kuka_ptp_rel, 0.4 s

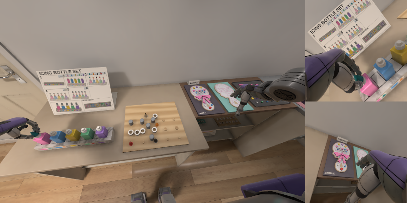R joints 110 104 -111 127 50 -64 62, 332 -450 1062, 0 0 -100, 88 -48 0, 96, tips 15 -12 123, 21 106 124, 4 106 125, -13 107 122. L joints 76 87 -99 78 126 -28 -45, 388 537 949, 0 0 -100, -98 22 0, 12, tips 16 -31 124, 24 -59 126, 6 -57 125, -10 -43 57. Torso joints 537. Base. Camera 84 -12 1430, 65 -10 -75, -15 -99 0

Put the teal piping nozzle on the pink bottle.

R: PTP_REL {A1 0.00, A2 0.05, A3 0.01, A4 0.00, A5 0.01, A6 0.03, A7 -0.04}
L: PTP_REL {A1 0.15, A2 0.14, A3 0.11, A4 0.15, A5 -0.34, A6 -0.19, A7 0.31}
L: GRIP(15.7)
L: SET_thumb({thumb_x -0.3, thumb_y 8.9, thumb_z 1.7})
L: SET_index({index_x 0.9, index_y -5.7, index_z 1.3})
L: SET_middle({middle_x 0.1, middle_y -5.4, middle_z 1.4})
